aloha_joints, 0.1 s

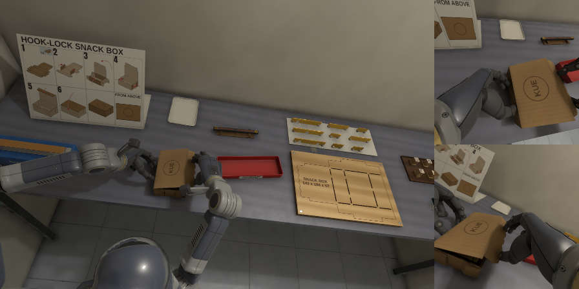R joints 89 21 -36 118 54 -86 -12, 410 -402 82, 37 22 -90, 92 -22 32, 51, tips 13 13 124, 24 80 125, 6 79 125, -10 40 66, -21 39 59. L joints -9 77 -85 72 61 -55 96, 448 -260 48, -32 -58 -75, -94 12 31, 50, tips 14 -15 124, 24 -80 125, 7 -79 125, -10 -41 66, -21 -39 60. Torso joints 474. Base. Camera -6 -263 884, 52 -24 -82, -21 -97 15
[-0.150, 1.340, -1.488, 1.256, 1.061, -0.955, 1.672, 0.52, 0.014, -0.015, 0.124, 0.024, -0.080, 0.125, 0.007, -0.079, 0.125, -0.010, -0.041, 0.066, -0.021, -0.039, 0.060, 1.550, 0.363, -0.637, 2.055, 0.946, -1.495, -0.201, 0.53, 0.013, 0.013, 0.124, 0.024, 0.080, 0.125, 0.006, 0.079, 0.125, -0.010, 0.040, 0.066, -0.021, 0.039, 0.059, 0.474, 0.000, 0.000, 0.000]

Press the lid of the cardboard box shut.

[-0.154, 1.341, -1.485, 1.251, 1.069, -0.957, 1.666, 0.52, 0.015, -0.015, 0.125, 0.024, -0.079, 0.125, 0.007, -0.079, 0.125, -0.010, -0.041, 0.066, -0.021, -0.039, 0.060, 1.546, 0.327, -0.648, 2.098, 0.896, -1.475, -0.168, 0.51, 0.017, 0.015, 0.124, 0.024, 0.079, 0.126, 0.006, 0.080, 0.125, -0.010, 0.040, 0.066, -0.021, 0.040, 0.059, 0.474, 0.000, 0.000, 0.000]
